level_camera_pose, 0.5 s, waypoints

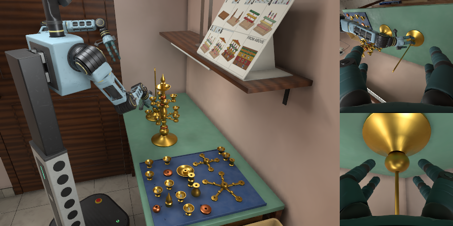R -111 691 1469, 38 75 53, -81 0 58, 74, tips 19 -44 131, 19 46 131, -19 41 131, -19 -41 131. L -354 362 1528, 41 81 -43, -7 50 86, 112, tips 19 66 131, 19 -66 131, -19 -66 131, -19 66 131. Base. Camera 782, 0 45 89, 100 1 0
R472673617538575553419500558074t500500500i500500500m500500500r500500500 L412590632541581457493550586112t500500500i500500500m500500500r500500500 B500500500

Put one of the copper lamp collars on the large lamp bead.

R473648600539578549422500562072t500501500i500499500m500503500r500498500 L412590632541581457493550587112
